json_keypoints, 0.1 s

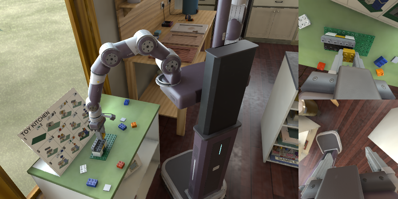R 262 -397 305, 0 0 -100, 0 -100 0, 94. L 120 584 97, 0 0 -100, 80 -60 0, 30. Base. Camera -754 634 945, 74 -30 -60, -41 -91 -5
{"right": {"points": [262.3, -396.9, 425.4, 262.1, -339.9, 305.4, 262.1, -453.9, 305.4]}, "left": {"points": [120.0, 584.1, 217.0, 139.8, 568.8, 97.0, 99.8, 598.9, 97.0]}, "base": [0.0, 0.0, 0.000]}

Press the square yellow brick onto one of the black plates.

{"right": {"points": [262.0, -397.1, 425.3, 261.9, -340.0, 305.4, 261.9, -454.0, 305.3]}, "left": {"points": [120.1, 584.3, 217.0, 127.6, 577.7, 97.0, 111.7, 589.7, 97.0]}, "base": [-0.1, 0.1, 0.000]}
